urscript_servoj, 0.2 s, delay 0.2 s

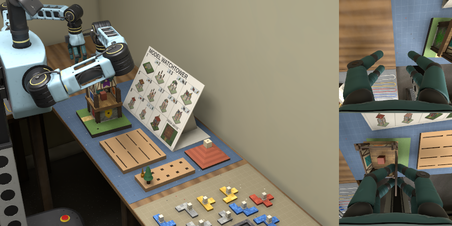R joints 108 13 -95 103 -74 86 -4, 369 35 222, 0 -1 -100, 5 -100 1, 0, tips 19 -5 131, 19 8 130, -19 7 131, -19 -6 130. L joints 120 91 -113 136 -85 95 -42, 329 320 190, 0 0 -100, 5 -100 0, 50, tips 19 33 131, 19 -33 131, -19 -33 131, -19 33 131. Torso joints 692. Base. Camera -178 -1845 1305, 34 77 -54, 91 -41 0
servoj([1.8772, 0.2215, -1.6589, 1.7915, -1.2853, 1.4945, -0.0731]) # right
rq_move(255) # right
set_thumb([0.019, -0.005, 0.131]) # right
set_index([0.019, 0.008, 0.130]) # right
set_middle([-0.019, 0.007, 0.131]) # right
set_ring([-0.019, -0.006, 0.130]) # right
servoj([2.0910, 1.5949, -1.9681, 2.3707, -1.4914, 1.6652, -0.7407]) # left
rq_move(141) # left
set_thumb([0.019, 0.033, 0.131]) # left
set_index([0.019, -0.033, 0.131]) # left
set_middle([-0.019, -0.033, 0.131]) # left
set_ring([-0.019, 0.033, 0.131]) # left
set_torso([0.692])
set_base([0.000, 0.000, 0.0000])

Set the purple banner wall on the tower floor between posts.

servoj([1.8710, 0.2107, -1.6634, 1.7841, -1.2955, 1.4841, -0.0678]) # right
set_thumb([0.019, 0.025, 0.109]) # right
set_index([0.019, -0.034, 0.093]) # right
set_middle([-0.019, -0.036, 0.092]) # right
set_ring([-0.019, 0.033, 0.095]) # right
servoj([2.0910, 1.5964, -1.9682, 2.3704, -1.4915, 1.6649, -0.7423]) # left
set_thumb([0.019, 0.033, 0.132]) # left
set_middle([-0.019, -0.032, 0.131]) # left
set_ring([-0.019, 0.032, 0.131]) # left
set_base([0.000, 0.000, 0.0002])
